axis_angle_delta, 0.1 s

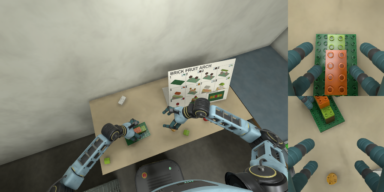R 403 -90 950, 15 55 -82, 97 -26 0, 57, tips 19 -37 131, 19 36 131, -19 36 131, -19 -36 131. L 409 83 862, 11 -56 -82, -98 -19 0, 63, tips 19 40 131, 19 -39 131, -19 -29 130, -19 28 129. Base. Camera 205 72 1708, 44 -8 -89, -24 -97 -3

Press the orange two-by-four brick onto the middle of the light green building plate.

right position: 0.0 0.0 0.0; gripper: 5.7; thumb: 0.0 0.0 0.0; index: 0.0 0.0 0.0; middle: 0.0 0.1 0.0; ring: 0.0 0.0 0.0
left position: 0.2 0.0 1.3; gripper: 6.4; thumb: 0.0 0.0 0.0; index: 0.0 -0.1 0.0; middle: 0.0 -1.0 0.1; ring: 0.0 1.1 0.2
base: 0.0 0.0 0.0
